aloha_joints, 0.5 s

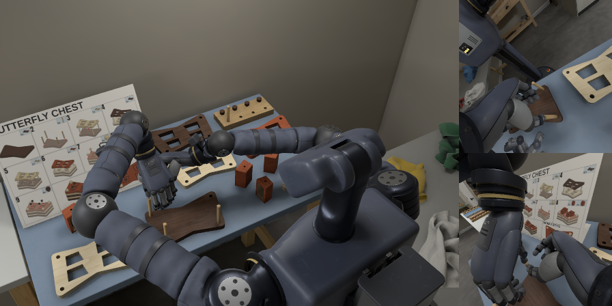R joints 69 21 -74 93 62 -39 75, 557 136 112, -21 76 -62, 96 26 -1, 12, tips 15 28 124, 15 66 126, 6 43 74, -10 40 66, -21 39 60. L joints 100 26 -102 73 122 -106 -133, 522 163 108, 12 0 -99, 99 0 12, 31, tips 15 -24 124, 21 -70 125, 4 -70 125, -12 -71 122, -27 -72 109. Torso joints 672. Base. Camera -297 500 1147, 57 -42 -71, -58 -81 1
[1.737, 0.459, -1.785, 1.275, 2.134, -1.850, -2.314, 0.33, 0.015, -0.024, 0.124, 0.021, -0.070, 0.125, 0.004, -0.070, 0.125, -0.012, -0.071, 0.122, -0.027, -0.072, 0.109, 1.196, 0.368, -1.292, 1.626, 1.076, -0.677, 1.305, 0.13, 0.015, 0.028, 0.124, 0.015, 0.066, 0.126, 0.006, 0.043, 0.074, -0.010, 0.040, 0.066, -0.021, 0.039, 0.060, 0.672, 0.000, 0.000, 0.000]

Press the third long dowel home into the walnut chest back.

[1.717, 0.455, -1.809, 1.268, 2.123, -1.816, -2.335, 0.33, 0.015, -0.024, 0.124, 0.021, -0.070, 0.125, 0.004, -0.070, 0.125, -0.012, -0.071, 0.122, -0.027, -0.072, 0.109, 1.195, 0.365, -1.294, 1.617, 1.080, -0.673, 1.298, 0.13, 0.015, 0.027, 0.124, 0.015, 0.066, 0.125, 0.006, 0.044, 0.074, -0.010, 0.041, 0.065, -0.021, 0.039, 0.059, 0.673, 0.000, 0.000, -0.001]
